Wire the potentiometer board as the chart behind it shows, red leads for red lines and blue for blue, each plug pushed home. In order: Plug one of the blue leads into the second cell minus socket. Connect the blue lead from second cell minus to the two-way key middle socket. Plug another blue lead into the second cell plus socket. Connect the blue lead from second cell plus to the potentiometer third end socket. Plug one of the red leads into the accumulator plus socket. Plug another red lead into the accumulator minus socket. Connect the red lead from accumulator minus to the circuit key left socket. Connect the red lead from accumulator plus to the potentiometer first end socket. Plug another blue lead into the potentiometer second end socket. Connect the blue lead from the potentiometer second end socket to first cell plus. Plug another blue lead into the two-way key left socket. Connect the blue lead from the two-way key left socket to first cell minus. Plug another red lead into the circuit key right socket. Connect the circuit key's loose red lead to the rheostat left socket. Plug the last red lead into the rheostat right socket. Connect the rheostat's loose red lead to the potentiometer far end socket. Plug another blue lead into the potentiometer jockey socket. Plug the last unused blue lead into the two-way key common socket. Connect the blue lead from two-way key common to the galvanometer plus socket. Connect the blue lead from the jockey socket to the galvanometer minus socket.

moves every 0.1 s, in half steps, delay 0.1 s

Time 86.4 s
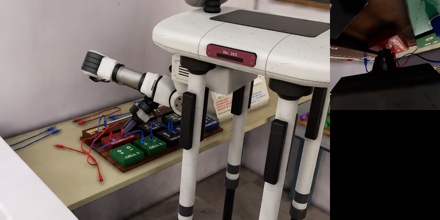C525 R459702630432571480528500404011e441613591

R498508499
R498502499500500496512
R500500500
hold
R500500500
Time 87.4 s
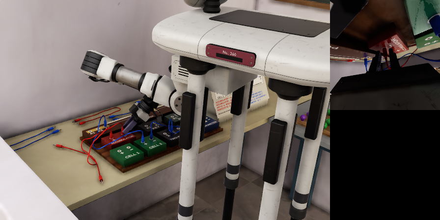C525 R460701630434572480529499404022e441612590

R550432514e529436530
R549418512501502498500
R528422493504512484500e490454445
R505430476507524470477e467464381
R489442462506532460500e461474334
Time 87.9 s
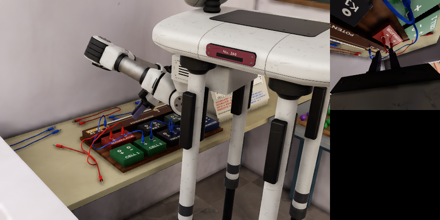C525 R470683631438577486522500403022e445600591

R483454453505536457500e464504310
R476464444504536455500e478532295
R471470436502536454500e499548295
R466478425498536454500e520556309
R464486418493538455500e533562335
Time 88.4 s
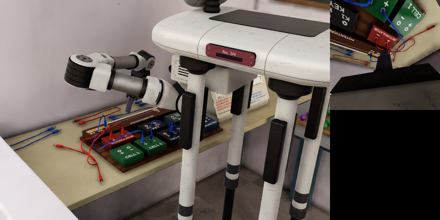C525 R465672617473596503490500401000e438602541

R458496412490538453500e540566363
R456506407487540455500
R455518402483540455500
R456530405476540455500
R459544410472542455500e505498491
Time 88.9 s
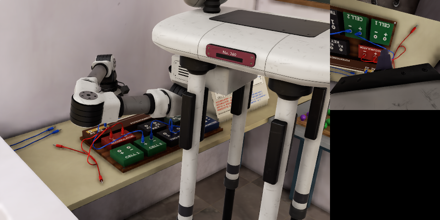C525 R454673592515599493456500410000e448618507

R460556417469544457500e492454521
R463562427466544460500e475448555
R469566439463544463500e461472575
R476572455459542466500e452488600
R480572467462540471540e453502609
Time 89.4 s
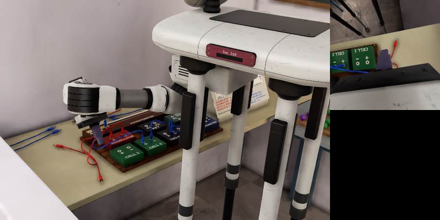C525 R445688573541579455425501434000e445613514

R488564481474526484540
R495550490487512495540
R498530495496504500540
R500510500500502500532
hold
